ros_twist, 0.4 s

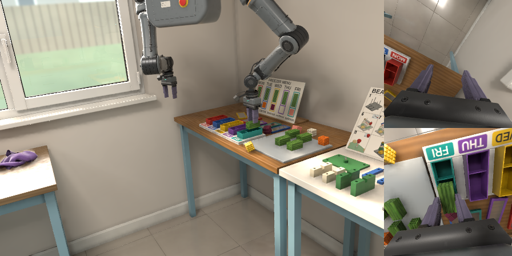R 227 -213 899, 0 0 -100, 51 86 0, 34. L 285 360 993, 0 0 -100, 18 98 0, 66. Base. Camera -1297 -863 1400, 79 54 -30, 54 -84 -9

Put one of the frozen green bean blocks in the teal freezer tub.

right_twist: {linear: {x: 0.001, y: -0.002, z: -0.081}, angular: {x: 0.00, y: 0.00, z: 0.00}}
right_gripper: {position: 0.030}
left_twist: {linear: {x: 0.000, y: 0.000, z: 0.000}, angular: {x: 0.00, y: 0.00, z: 0.00}}
left_gripper: {position: 0.066}
cmd_vel: {linear: {x: 0.000, y: 0.000}, angular: {z: 0.000}}
